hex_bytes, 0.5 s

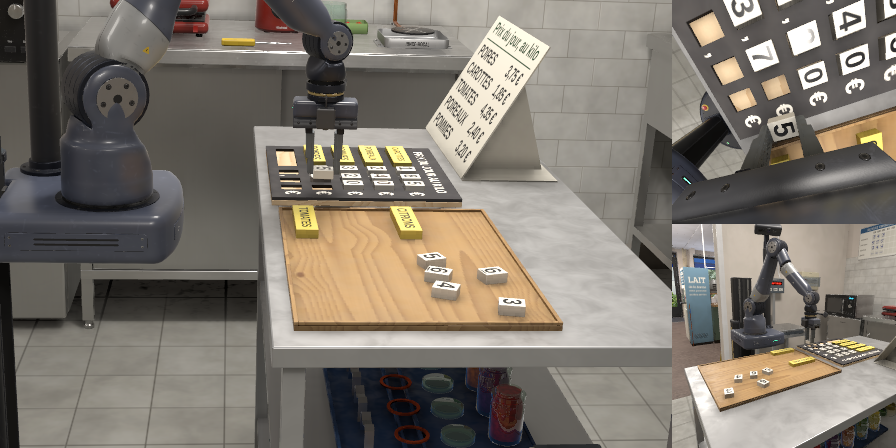R -1 524 1909, 0 100 0, 100 0 3, 35. Base. Camera 594, 1 31 95, 100 -4 0

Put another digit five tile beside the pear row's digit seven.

9FF80491C8067FC770C3F800800800
